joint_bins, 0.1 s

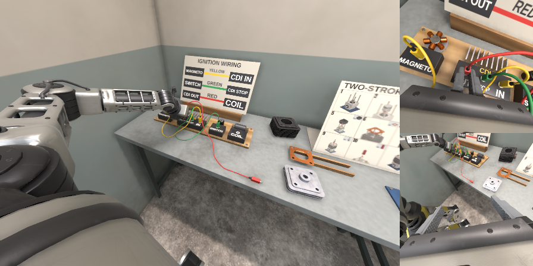R joints 9 65 44 138 -55 94 -3, 265 -235 311, 34 69 -64, 88 -48 -5, 110. L joints 78 73 -94 94 48 -45 59, 551 461 63, 65 21 -73, 30 -95 0, 12. Torso joints 383. Base. Head 35 40. Camera 110 48 446, 63 44 -64, 57 -82 0

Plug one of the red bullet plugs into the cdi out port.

128 128 128 128 128 128 128 255 128 128 128 129 127 128 129 69 128 128 128 128 128 128
